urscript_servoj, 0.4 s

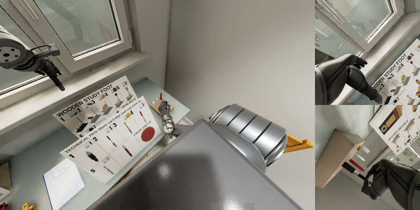R joints -12 37 -36 99 -79 -66 30, 421 -351 107, 45 -89 -2, 89 45 6, 0, tips 15 31 90, 16 46 92, 5 38 54, -9 35 93, -17 32 46. L joints 123 29 -112 101 81 -67 74, 564 75 442, 0 0 -100, -100 0 0, 81, tips 13 10 103, 18 -89 104, 3 -90 105, -11 -90 102, -24 -88 86. Torso joints 791. Base. Head -36 55. Camera 111 -43 710, 46 -34 -82, -59 -81 0
servoj([-0.2108, 0.6528, -0.6224, 1.7229, -1.3874, -1.1467, 0.5179]) # right
rq_move(255) # right
set_thumb([0.015, 0.031, 0.090]) # right
set_index([0.016, 0.046, 0.092]) # right
set_middle([0.005, 0.038, 0.054]) # right
set_ring([-0.009, 0.035, 0.093]) # right
set_little([-0.017, 0.032, 0.046]) # right
servoj([2.1381, 0.5092, -1.9567, 1.7553, 1.4153, -1.1696, 1.2912]) # left
rq_move(0) # left
set_thumb([0.013, 0.010, 0.103]) # left
set_index([0.018, -0.089, 0.104]) # left
set_middle([0.003, -0.090, 0.105]) # left
set_ring([-0.011, -0.090, 0.102]) # left
set_little([-0.024, -0.088, 0.086]) # left
set_torso([0.791])
set_base([0.000, 0.000, 0.0000])
set_head([-0.6304, 0.9646])

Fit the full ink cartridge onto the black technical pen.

servoj([-0.2139, 0.6569, -0.6188, 1.7345, -1.3834, -1.1479, 0.5094]) # right
rq_move(254) # right
set_thumb([0.015, 0.034, 0.089]) # right
set_index([0.017, 0.042, 0.089]) # right
set_little([-0.017, 0.031, 0.046]) # right
servoj([2.1386, 0.5098, -1.9568, 1.7572, 1.4147, -1.1699, 1.2927]) # left
set_base([0.000, 0.000, 0.0001])
